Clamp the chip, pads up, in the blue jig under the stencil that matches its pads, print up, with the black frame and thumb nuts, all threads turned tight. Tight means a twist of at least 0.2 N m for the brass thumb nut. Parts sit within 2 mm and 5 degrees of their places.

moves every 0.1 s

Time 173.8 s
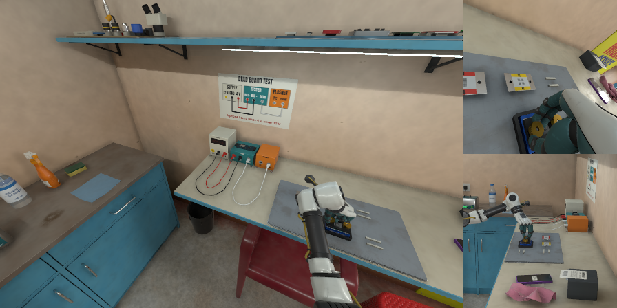C535 R598650356500600500593500536018t515530624i524564625m506563625r490542556l478541551e556627273

hold
hold
R499498499500517500500
R500498499500530500500
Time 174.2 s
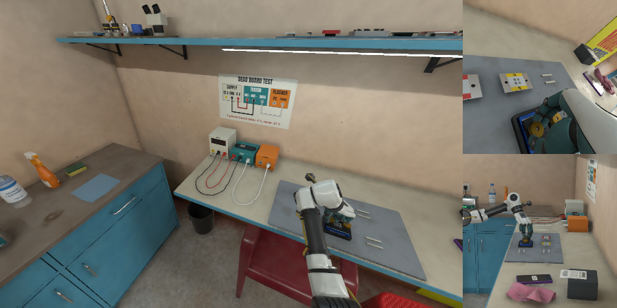C534 R598650356500600500598500520018t515530624i524564625m506563625r490542556l478541551e555626275

R499498500500523499500t503513496i498493498r500501499l500501500
R499497499500509499500
R500497498500502500500
hold
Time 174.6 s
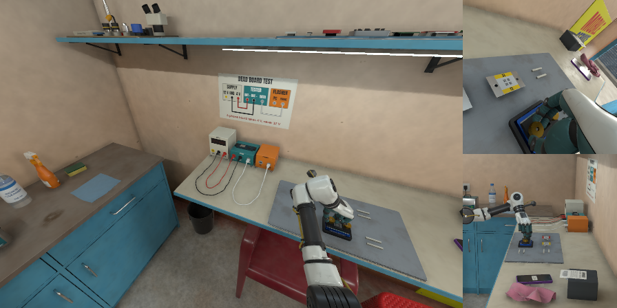C535 R598650356500600500600500507018t515530624i523564625m506563625r490543556l478542551e553623279

R499498499500502500500
R499498499500512500500
R500498499500522500500
R500497499500517500500
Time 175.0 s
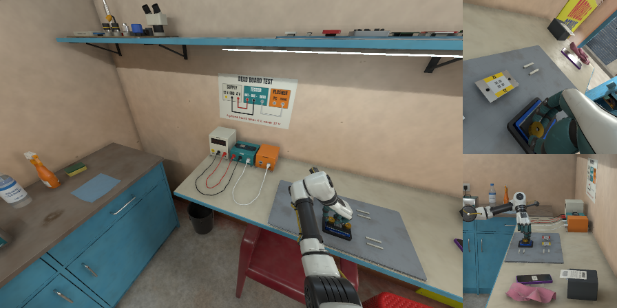C535 R598650356500600500599500486018t515530624i523563625m506563625r490543556l478542551e553620283

hold
R499498498500501500500
hold
R499498498500503500500
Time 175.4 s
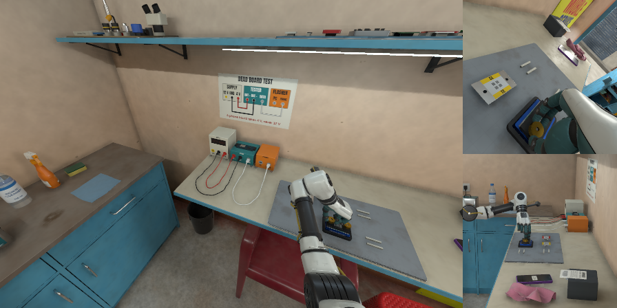C535 R598650356500600500599500484018t514530624i523563625m506563625r490543556l478542551e553619284

R500498499500513500500
R500498499500522500500
R499497498499517500500
hold
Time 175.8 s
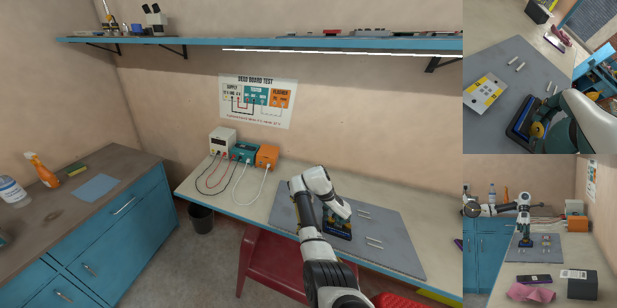C535 R598650356500600500593500463018t514530624i523563625m506563625r490543556l478542551e553615289

R499498498500501500500
hold
R499498498500503499500
R499498498500513500500
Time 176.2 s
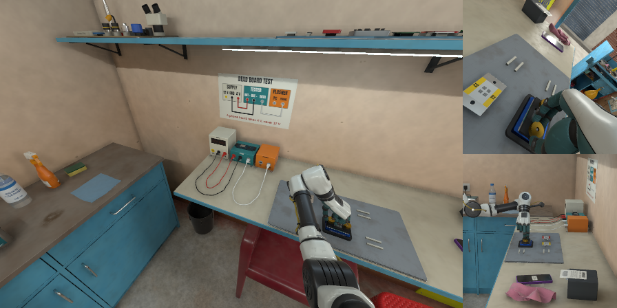C535 R598650356501600500591499459018t514530624i523563625m506563625r490543556l478542551e553614289

R499498498500522500500
R500497498500517500500
Rt506514496
hold
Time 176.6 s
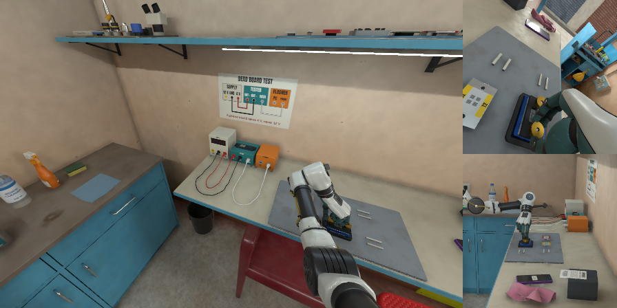C535 R598650356500600500582500443018t513530624i523563625m506563625r490543556l478542551e553609293

hold
R498498498t504507499i499497499m500497499
R497498499500499500500t499500500i500499500m500500501
R497498499500497500500t500498500i500502500m500502500
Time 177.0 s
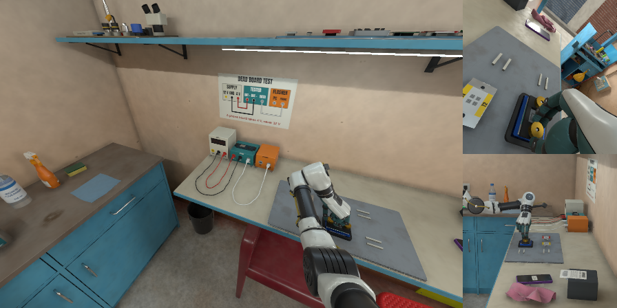C535 R598650356500600500582500443019t512529624i523563625m506563625r490543556l478542551e553609294

R497497499500493500500t500496500i500504500m500504500
R498498499500484500500m500504499
R498499499500475500500
R499499498500465500500t501499500m500502500r500499501l500499501
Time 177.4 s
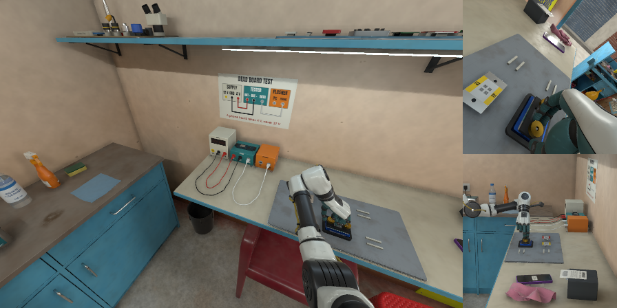C535 R597650356500600500593500463027t512525624i523567625m506568625r490543556l478542551e552615289

R499498498500458500500t502499500i500501500r500499502l500500503
R499498498500455500500r500497503l501498505
R499498498500454500500r500498503
R500499498501454500500i500501500r500498503
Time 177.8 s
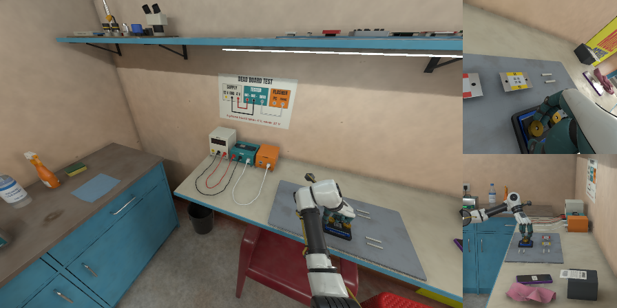C535 R597650356500600499594500535029t514524624i523568625m506569625r490540559l478540556e555626275

R500499499501454500500r500501504l500499502
R499498499500453500500m500501500r500501504l500500502
R499498499500457500500t501500500
R499498498501473500500r500500502l501500502
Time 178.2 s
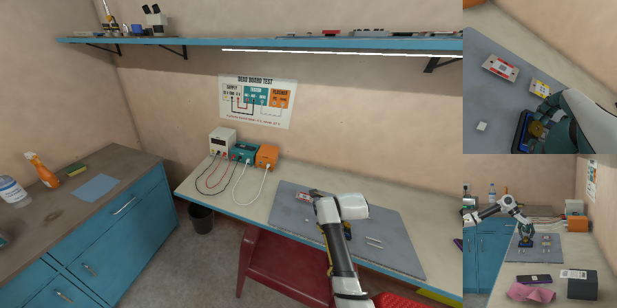C534 R598650356501600499558500581029t514525624i523569625m506569625r490541563l478540558e566629263

R499498499r500500502
R498498500500499501500
Rr500500502
R500499499500500500500
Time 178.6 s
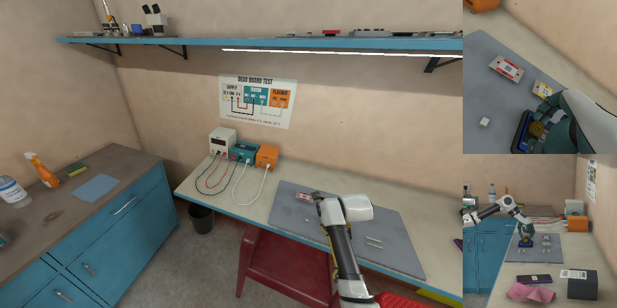C535 R597650356500600500551500586029t515525624i523569625m506569625r490541566l479539559e569629261

hold
Rt500505500i500496500m500495500
R499498499t500504500m501497500
Rt501508499i500498500m500497499r500500499
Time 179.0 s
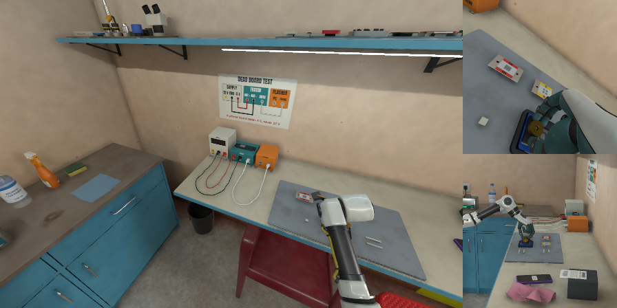C534 R598650356500600500551500586023t515528624i524567625m506566625r490541566l479539559e569629261

Rt502516495i499494498m500494497r500500497l500500498
Rt503524490i499489496m499490495
Rt501516494i499492497m500493497r500500497l501500497
Rt501515495i499490498m500492498r500500497
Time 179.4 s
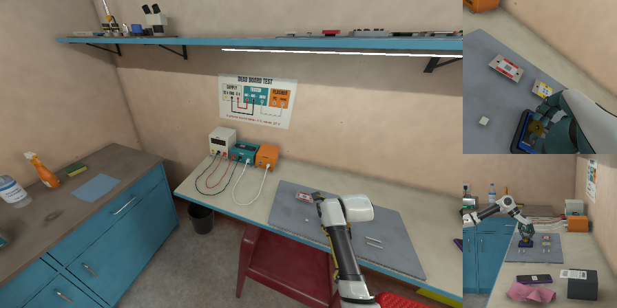C534 R597650356500600500551500586017t516533623i524566624m506565624r490540563l479539557e569629261

R499498500500504500500l501501498
R499498499500509500500t501516495i498489498m500491498r500500497l500500498
R499499499500511500500t502518494i498489497m500490497l500500498
R499499499500511500500t503519494r499500497l500500498
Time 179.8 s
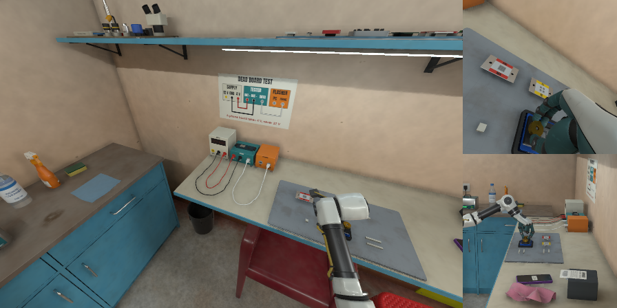C535 R598650356500600500561500579018t514532623i524565625m507565625r491540560l479540554e566630263

R500499498500510500500t504522492i498488496m499488495l500501498
R499499498500510500500t505525491i498486496m499487495r500501498l500501498
R499499498499511500500t506526490r500501498
R499499499499510500500i498486495l500501499
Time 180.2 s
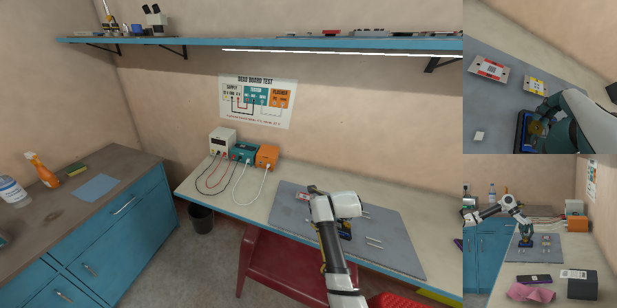C534 R598650356500600500572500569016t513533623i525565625m506563624r490541557l479541552e563630265

R499499499500507499500i497485495r500501499
hold
R499499499500500500500
Rt508525490r499501499
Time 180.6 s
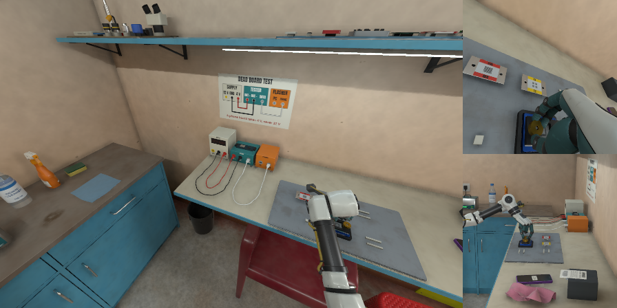C535 R598650356500600500575500566016t512533623i524565625m506563624r490542556l478542551e562629266

hold
Rt507519493i498489496m500491496
Rt502507498i499496499m500497499r501500500
R499498500500499500500t500499500i500501500m500501500
R499498500500497500500t500497500i500503500m500503500
R499498500500493500500t500496500i500505500m500504500
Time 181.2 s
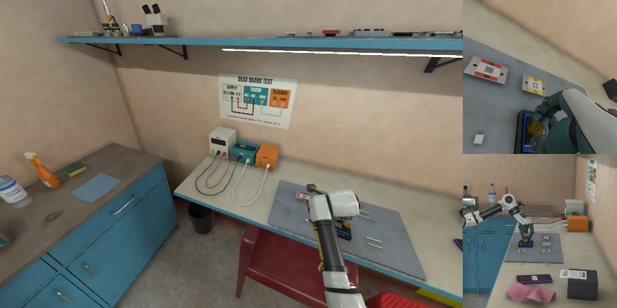C534 R598650356500600500574500567019t512531623i525566625m506565625r491542556l478542551e562629266

R499498499500485500500
R499498499500478500500i500501500
R499498499500482500500t502497500i499499500r499499504l501498502
R499497499501489500500m500501500l501497503
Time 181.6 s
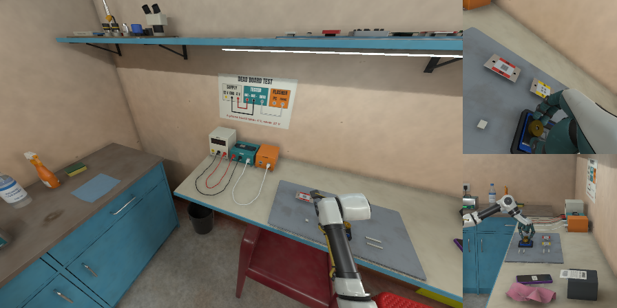C535 R598650356500600499556500583026t512528623i525570625m506568625r491542556l478542551e568629262

Rt502497501r500498507l500498505
Rr500499505
Rt501499501r500499504l500500503
hold
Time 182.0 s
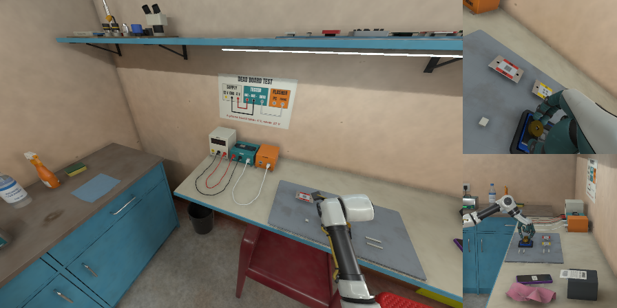C534 R598650356500600500551500586029t514524624i524569625m506569625r490540564l478539557e569629261

Rt501506500i500495500m500495500r500500502l501500503
Rt501503499i500498500m500499500
Rt501512497i499495499m500496499r500501499l500501500
Rt502521493i498491497m500492497r500500497l500500498
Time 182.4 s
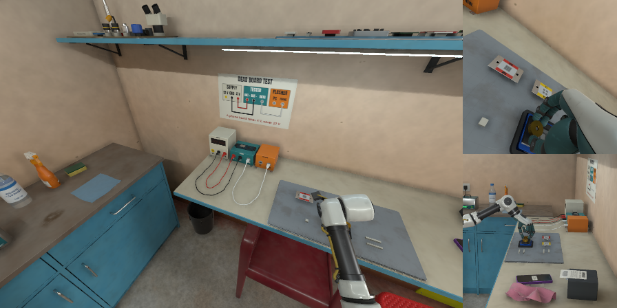C535 R598650356500600500551500586020t515531623i524566625m506566624r490540565l479539559e569629261

Rt503527490i498487496m500488495r500500497
Rt502517495i499491498m500493498r500500497l501500497
R499498499500501500500r500500497
R499499500500505500500m499493498r500500497l501501498
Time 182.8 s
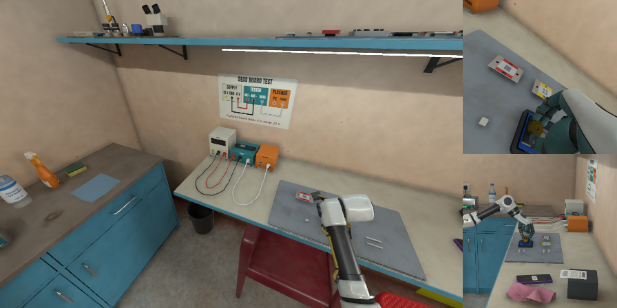C534 R598650356500600500552500585018t515533623i524566625m506565624r490540561l479539555e569629261

R499499500500510500500i499490497r500500497l500501498
R498499500500513500500t502517494m500492497l500500498
R499500500499513500500t503520492i498489496m500490496r500501497l500500498
R499500500499513500500t505523491i497488496m500489495l500501498
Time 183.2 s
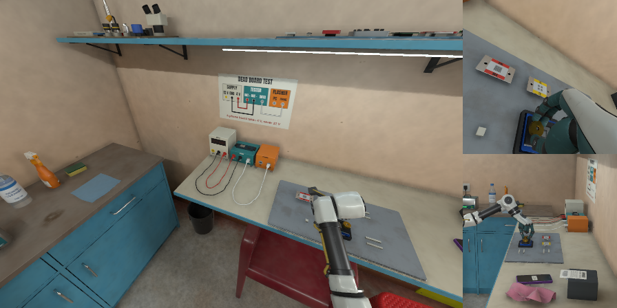C534 R597650356500600500567500575017t512532623i524564624m506565624r490541558l479540553e565629264

R499499499500513500500t506525490m499488495
R499499499500513500500t508525490r499501499l500501499
R499499499500512499500l500501499
R499499499500508499500
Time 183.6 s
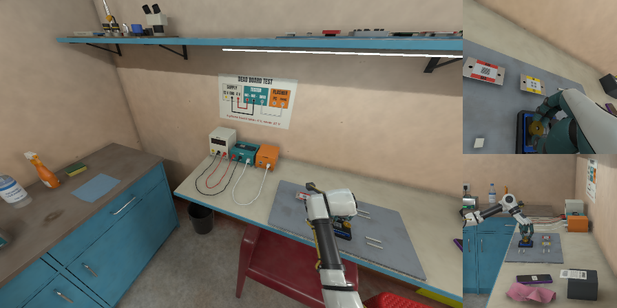C534 R597650356500600500579500562016t511533623i524565625m506564624r490542557l478542551e561629267

Rt510524490i498487496r500502499
hold
hold
R499499500500505500500
R499499500500509500500
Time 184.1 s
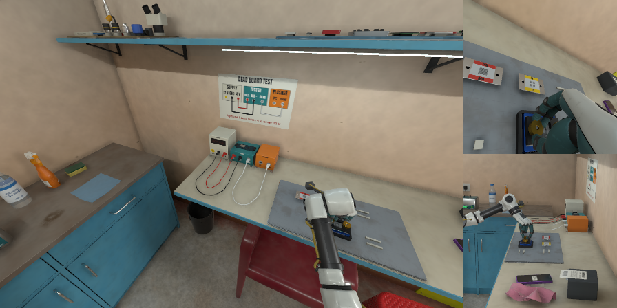C534 R597650356500600500581500559016t511533623i524565625m506564624r490543556l478542551e560629268

R499499500500511500500t511524491
R499499500500511500500
Rt512524490
hold
